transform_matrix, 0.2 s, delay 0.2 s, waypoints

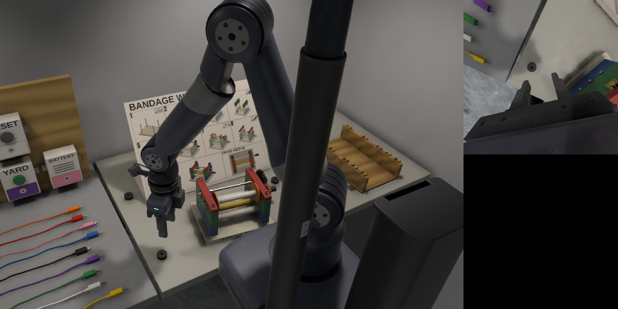R 301 242 98, 1 0 -100, 76 -64 1, 46. Base. Camera -409 462 851, 71 -39 -59, -46 -89 4
matrix: 0.644 0.765 0.006 0.301 0.765 -0.644 -0.003 0.242 0.001 0.007 -1.000 0.098; gripper: 0.046
base: 0.000 0.000 0.000

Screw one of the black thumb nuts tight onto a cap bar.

matrix: 0.523 0.852 0.001 0.291 0.852 -0.523 -0.004 0.263 -0.003 0.003 -1.000 0.067
